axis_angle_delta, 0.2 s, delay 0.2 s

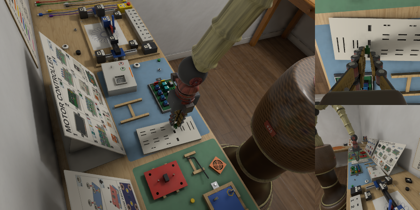R 536 -125 56, 0 -3 -100, 99 11 0, 10. Base. Camera 788 252 755, -24 -54 -81, -96 27 10

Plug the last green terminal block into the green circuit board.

position: -0.4 0.7 0.1; rotation: -0.99 -0.11 0.06 17.5; gripper: 0.1
base: 0.0 0.0 0.0
